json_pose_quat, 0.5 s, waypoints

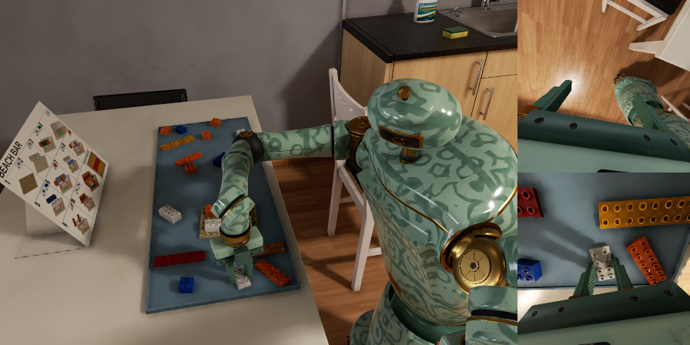R 556 -58 22, -1 0 -100, -99 -10 1, 31. L 352 433 194, 0 0 -100, 0 -100 0, 110. Base. Camera 657 638 792, -19 -81 -56, -97 26 -5
{"right": {"position": [0.556, -0.058, 0.022], "rotation": [0.002, 0.743, -0.669, -0.003], "gripper": 0.031}, "left": {"position": [0.352, 0.433, 0.194], "rotation": [0.000, 1.000, 0.000, -0.001], "gripper": 0.110}, "base": [0.000, 0.000, 0.000]}

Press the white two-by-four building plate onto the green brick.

{"right": {"position": [0.555, -0.071, 0.043], "rotation": [0.003, 0.771, -0.636, -0.003], "gripper": 0.000}, "left": {"position": [0.351, 0.432, 0.195]}}
